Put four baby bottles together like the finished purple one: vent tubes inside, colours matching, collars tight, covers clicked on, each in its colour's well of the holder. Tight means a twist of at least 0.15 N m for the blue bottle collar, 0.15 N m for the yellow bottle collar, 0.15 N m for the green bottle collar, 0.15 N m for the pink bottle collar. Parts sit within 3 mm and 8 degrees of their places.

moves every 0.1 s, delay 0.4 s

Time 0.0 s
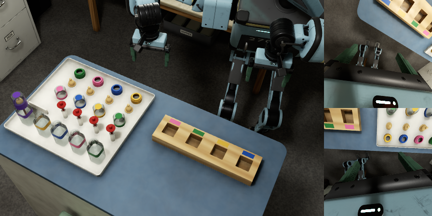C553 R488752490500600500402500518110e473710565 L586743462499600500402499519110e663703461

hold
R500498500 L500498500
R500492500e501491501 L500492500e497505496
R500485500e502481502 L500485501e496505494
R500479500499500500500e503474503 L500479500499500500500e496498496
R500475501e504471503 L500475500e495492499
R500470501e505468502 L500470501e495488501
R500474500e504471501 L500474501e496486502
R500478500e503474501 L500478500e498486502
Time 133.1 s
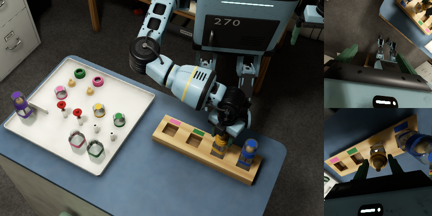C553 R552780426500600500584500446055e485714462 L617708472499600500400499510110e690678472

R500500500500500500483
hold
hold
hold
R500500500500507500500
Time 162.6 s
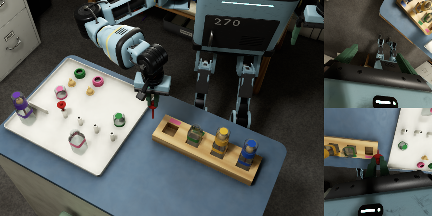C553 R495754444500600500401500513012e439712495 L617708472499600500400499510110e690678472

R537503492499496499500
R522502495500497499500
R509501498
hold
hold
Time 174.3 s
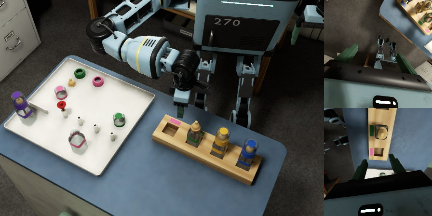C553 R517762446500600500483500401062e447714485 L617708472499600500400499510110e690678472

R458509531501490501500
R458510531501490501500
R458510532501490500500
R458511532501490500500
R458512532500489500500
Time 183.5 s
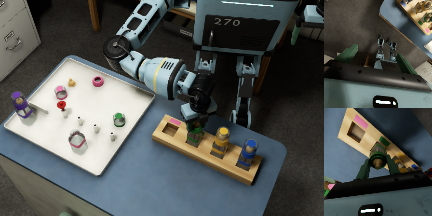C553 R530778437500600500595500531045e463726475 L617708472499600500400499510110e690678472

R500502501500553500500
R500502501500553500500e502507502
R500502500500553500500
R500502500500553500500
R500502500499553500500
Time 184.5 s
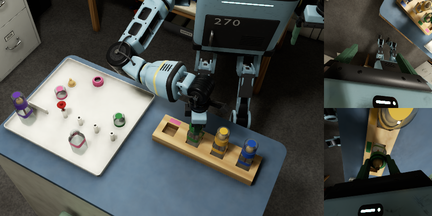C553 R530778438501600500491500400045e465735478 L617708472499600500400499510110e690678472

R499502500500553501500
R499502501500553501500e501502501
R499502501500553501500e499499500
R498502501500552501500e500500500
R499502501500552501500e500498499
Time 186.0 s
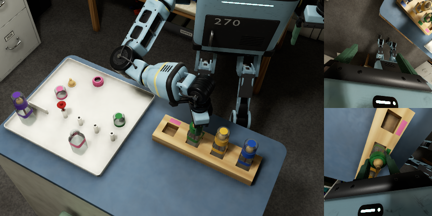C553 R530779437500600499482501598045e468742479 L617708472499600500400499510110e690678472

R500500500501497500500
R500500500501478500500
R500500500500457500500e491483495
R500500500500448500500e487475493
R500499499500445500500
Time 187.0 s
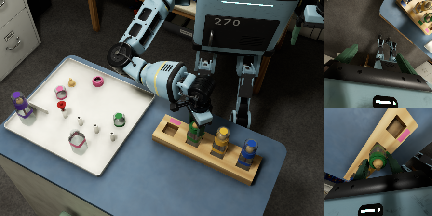C553 R530779437499600499449500586054e466737478 L617708472499600500400499510110e690678472

R500500500500445500500
R500500500501445500500
R500500500501445500500
R500500499500445500500
R500499500500445500500e498489497
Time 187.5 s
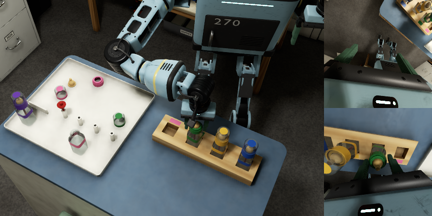C553 R530779438500600500400500499054e464731476 L617708472499600500400499510110e690678472

R500500500500445500500
R500500500500445500500
R500500500500445501500
R500499500500445500500
R500500500501445500500e499491498
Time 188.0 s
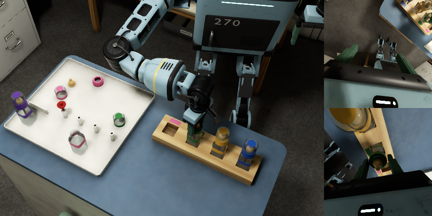C553 R530779437501600500451500413054e463727475 L617708472499600500400499510110e690678472

R499500500500447500500
R500500499500466500500
R500500500500488500500
R500499500500498500500
R500500500500500500484
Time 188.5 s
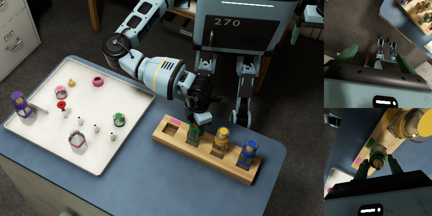C553 R530779437500600500550500413054e462723474 L617708472499600500400499510110e690678472

hold
hold
hold
R500500500500503500500
R500500500500521500490
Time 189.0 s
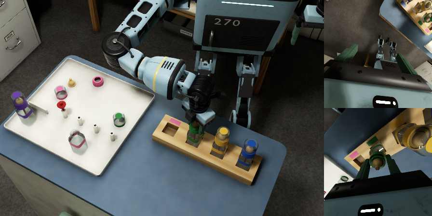C553 R530779438500600500567500425046e462721474 L617708472499600500400499510110e690678472

R500500500500542500500
R500501500500553500500e501505501
R500501500499555500500
R500501500499555500500
R500501500499555500500
R500501500500555500500e501506502
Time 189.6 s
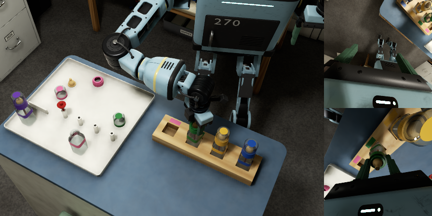C553 R530779437500600500539500408046e462723474 L617708472499600500400499510110e690678472

R500501500500555500500
R500501500499555500500
R499501500499555501500
R499501500500555501500
R499501500500556501500e502507501
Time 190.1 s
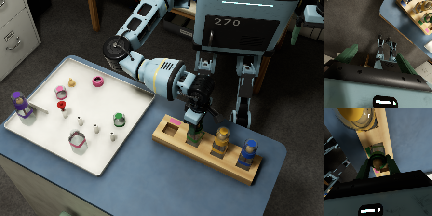C553 R530779438501600500449501414046e463727475 L617708472499600500400499510110e690678472

R499501500500555501500
R499501500500555501500
R499501501500555501500
R499501501500555501500e504509502
R499501501500555501500
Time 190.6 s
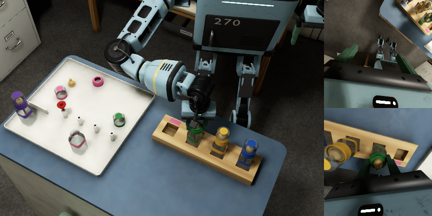C553 R530779437501600500400501500046e464731477 L617708472499600500400499510110e690678472

R499501501500553501500
R499501501501535501500
hold
hold
hold
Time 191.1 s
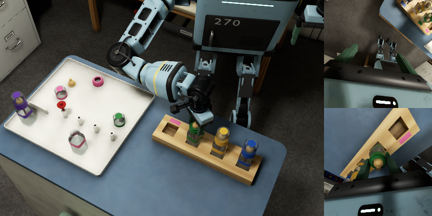C553 R530779437501600499459501591046e465737478 L617708472499600500400499510110e690678472

R499501501501500500510
R499501501501500500509
hold
hold
R501499500500489500500
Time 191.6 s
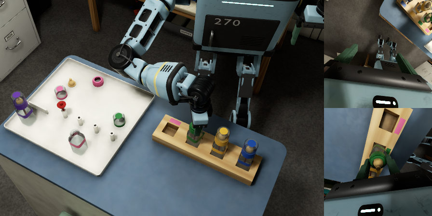C553 R530779437500600499489501599046e467739479 L617708472499600500400499510110e690678472

R501500500500467500500e496490497
R500500499500451500500
R500500500500446500500
R500500500500446500500
R500500500500446500500
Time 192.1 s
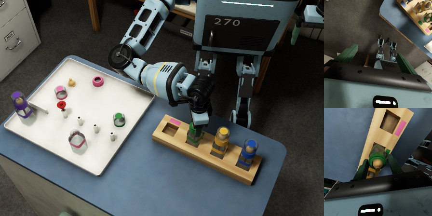C553 R530779438500600500483500599055e466739479 L617708472499600500400499510110e690678472

R500499500501445500500e497488497
R500500500501445500500
R500500499500445500500
R500500500500446500500
R500499500500446500500
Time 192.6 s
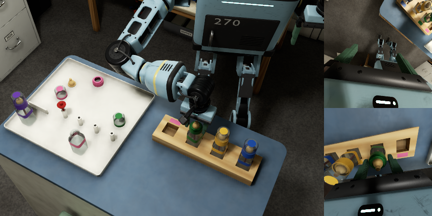C553 R530780438500600500405500531055e464733477 L617708472499600500400499510110e690678472

R500500500501445500500e498489496
R500500500501445500500
R500500500500446500500
R500500500500446500500
R500500500500446500500
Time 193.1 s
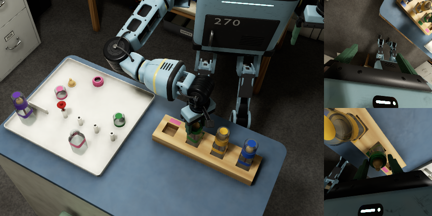C553 R530779438500600500425500434055e463728476 L617708472499600500400499510110e690678472

R500499500500445500500
R500500500500445501500e499490498
R500500500500445500500
R500500500501445500500
R500500500500446500500
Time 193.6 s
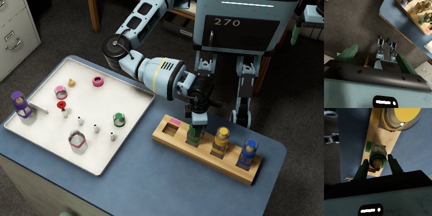C553 R530779438501600500518500402055e462724475 L617708472499600500400499510110e690678472

R500500499500446500500
R500500500500456500500
R500500500500477500500
hold
hold
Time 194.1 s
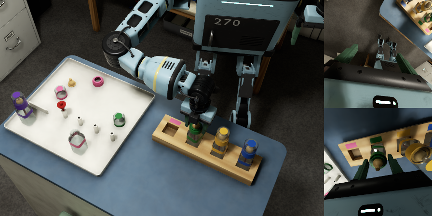C553 R530779438500600500594500465055e462720474 L617708472499600500400499510110e690678472

R500500500500501500484
hold
hold
hold
R500500500500510500500e500497499
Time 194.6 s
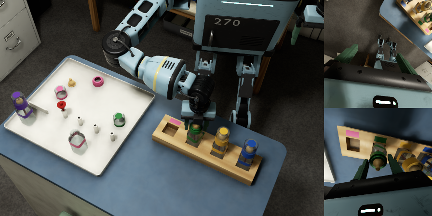C553 R530779437500600500600500495055e462719473 L617708472499600500400499510110e690678472

R500500500500532500500
R500501500500548500490
R500501500500554500500
R500501500499555500500
R500502500499554500500e500505502
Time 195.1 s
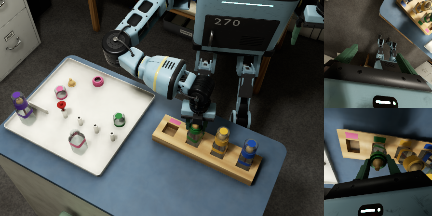C553 R530779437500600500598500483046e462719473 L617708472499600500400499510110e690678472

R500502500499554500500
R500502500499554500500
R500502500499555500500
R499503500499555500500e500507502
R499503500499554500500
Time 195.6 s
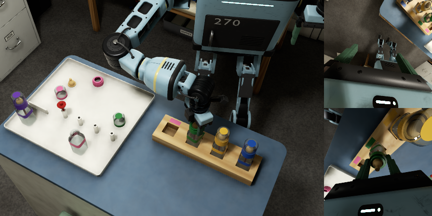C553 R530780438500600500537500407046e462722474 L617708472499600500400499510110e690678472

R499503500499554500500
R499504500499554500500
R499504500499555501500e502509502
R499504500499555501500e502508502
R499504500500555501500e502509502
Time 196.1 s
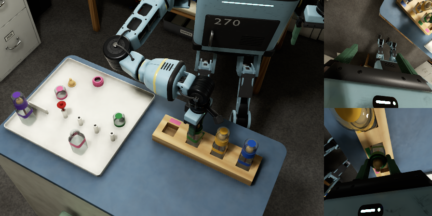C553 R530780438501600500440501420046e463726475 L617708472499600500400499510110e690678472

R499505500500555501500e503511503
R499505501500554501500e503511503
R499505501500550501500
R499505501500542501500
R499505501500536500500
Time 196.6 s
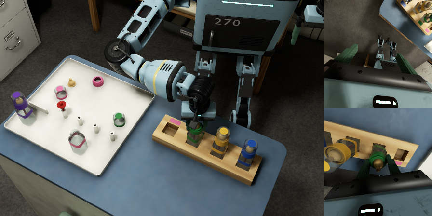C553 R530780437501600500401501512046e464731476 L617708472499600500400499510110e690678472

R499505501500534500500
R499504501500534500500
R499503501500533500494e502506502
R499503500500528500500
R498503500500516500500
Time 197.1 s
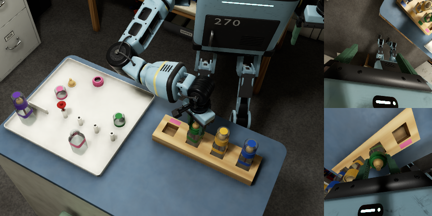C553 R530780437500600499439501580046e465736478 L617708472499600500400499510110e690678472

hold
R499502501
R499502501501501500490
hold
hold
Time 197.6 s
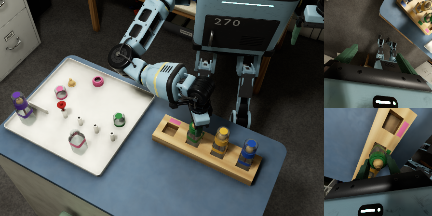C553 R530780437500600499477501597046e466739479 L617708472499600500400499510110e690678472

R499501501500494501500
R499501501500486501500
R499500500501483500500
R499499500501484500512
R500499500500489501500
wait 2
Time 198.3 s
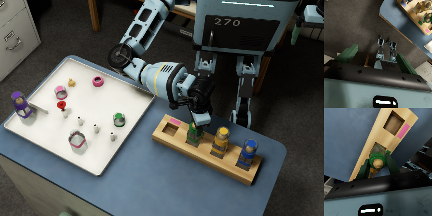C553 R530780437500600499469501595046e466738479 L617708472499600500400499510110e690678472

R500499500
R500491500e498493497
R500481500e496483494
R500473500e496476492
R498468500500499500504e493471493
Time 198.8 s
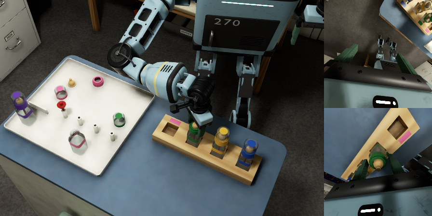C553 R530780437500600500454500589058e466737478 L617708472499600500400499510110e690678472

R487467504500496500500e483465500
R473471509500492500500e474470511
R461488514501489499500e467486524
R455506517501489499500e465498533
R453517518501489500500e466502538
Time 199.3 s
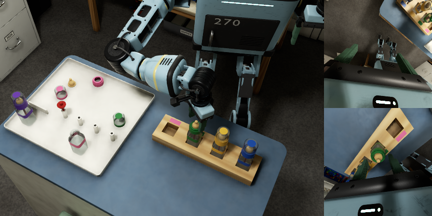C553 R530769438500600499453500589062e464728475 L617708472499600500400499510110e690678472

R454520516500489501500e470501539
R455524517500489501500e473500540
R456525517500489500500e477500541
R456526516501490500500e480502540
R456526516501490500500
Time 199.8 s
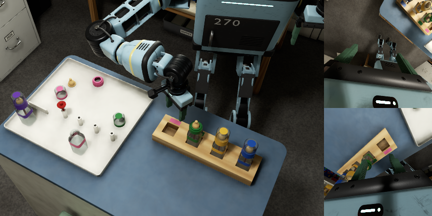C553 R509765444500600500438501578062e446720488 L617708472499600500400499510110e690678472

R456527516500489501500
R457526516500489501500
R457527517500489500500
R458526516500489500500
R465520513500489500500
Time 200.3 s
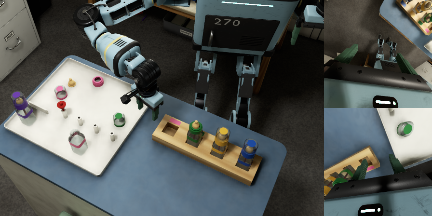C553 R484779452500600500423500564062e433720510 L617708472499600500400499510110e690678472

R474514510500490500500
R486507505500494500500
hold
hold
hold
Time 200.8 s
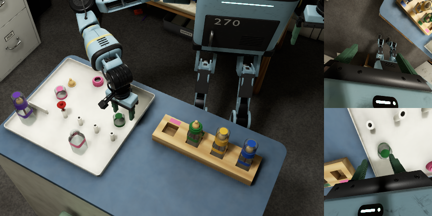C553 R462793460500600500412500547062e428717525 L617708472499600500400499510110e690678472

hold
R500515500
R499528500
R499527501
R499518500
R500509500
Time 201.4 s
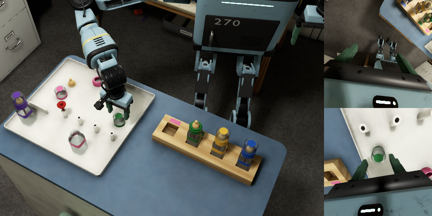C553 R458795461500600500409500542062e427716527 L617708472499600500400499510110e690678472

hold
hold
R500500500500500500479
hold
hold
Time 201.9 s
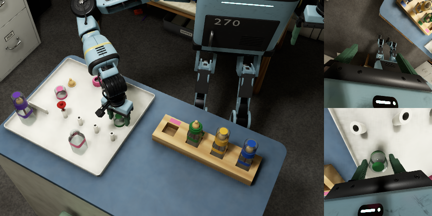C553 R458806461500600500409500542062e428720525 L617708472499600500400499510110e690678472

hold
R500497500
R500483500
R502466499500500500495
R511456496
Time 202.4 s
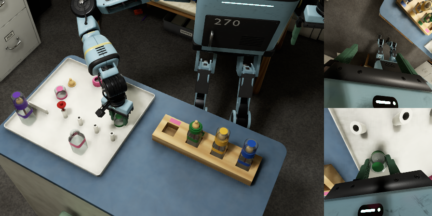C553 R458806461500600500409500542045e428720525 L617708472499600500400499510110e690678472

R520454493e499489494
R529457489500501500500
R535461486
R539465485
R541467484
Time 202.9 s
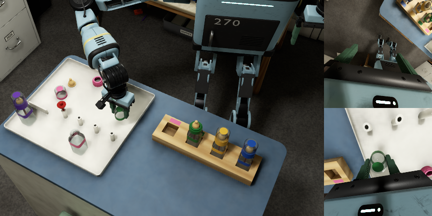C553 R461790460500600499409500542044e427716527 L617708472499600500400499510110e690678472

R543471484
R545475484500501500500
R547478483e521502456
R548480482e525500455
R550484482500501499500e529500455
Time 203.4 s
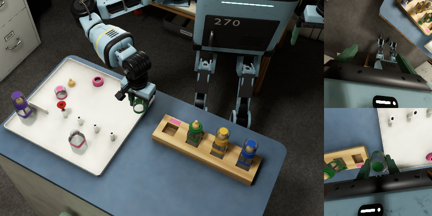C553 R482770453500600499410500543044e431716514 L617708472499600500400499510110e690678472

R551489482
R550494482
R549499482
R541505485
R530507489500501500500
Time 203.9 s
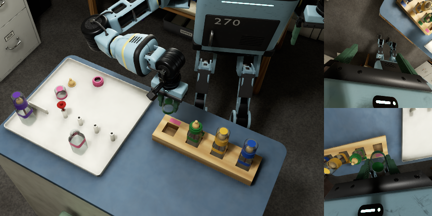C553 R508759445500600500410500544044e444718490 L617708472499600500400499510110e690678472

R515505495
hold
hold
hold
R500511500
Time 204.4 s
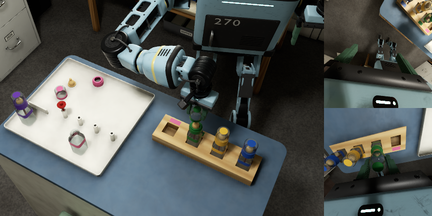C553 R530760438499600500411499545044e462720474 L617708472499600500400499510110e690678472

R500522500500500500490
R500527500
R500525500
R500519500e499506502
R500513500e499502501
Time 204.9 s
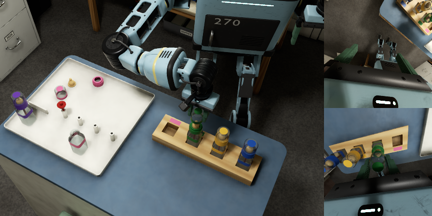C553 R530764438500600500411500545044e463721473 L617708472499600500400499510110e690678472

R499510500
R499514501
R499517501
R498518501
R498514500
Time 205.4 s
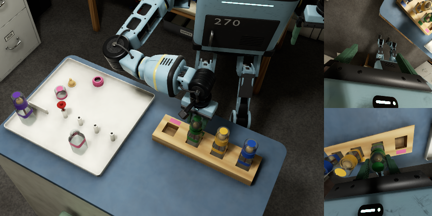C553 R530773438501600499411501545045e463726475 L617708472499600500400499510110e690678472

R498513500
R497507500
R499497500
R499492500
R500489500
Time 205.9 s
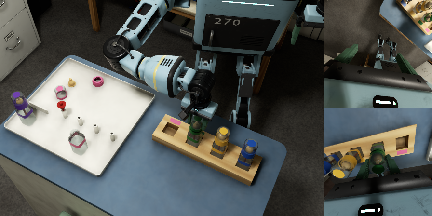C553 R530775438501600499411501545047e463727475 L617708472499600500400499510110e690678472

R499492499
R499497499
hold
hold
R499508499
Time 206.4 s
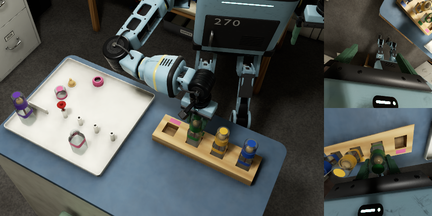C553 R530773438500600500411500545046e463726475 L617708472499600500400499510110e690678472

R499515499499500501514
R500512500
R500504500
hold
R500499500
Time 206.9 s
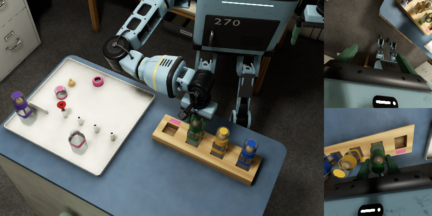C553 R530775438501600501411500545046e463726475 L617708472499600500400499510110e690678472

R500492500
R500483500
R500474500
R499469500500500500506
R490463500e492477500
